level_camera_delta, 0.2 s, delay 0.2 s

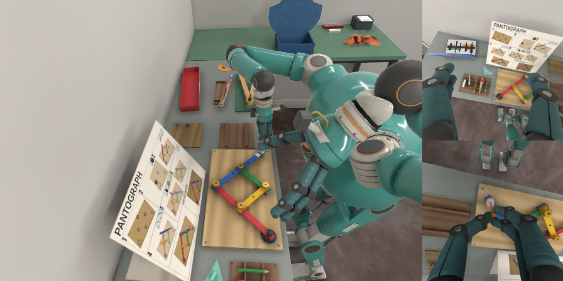R 156 687 750, 4 100 -6, 18 -7 -98, 0, tips 0 -7 145, 12 9 147, -12 3 145. L 89 375 304, -68 74 0, -6 -6 100, 126, tips 0 75 145, 12 -74 147, -12 -74 147. Base. Camera 809, -4 68 73, 100 6 0

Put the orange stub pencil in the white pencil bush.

R500516500t500508496i500488494m500498499 B500500500
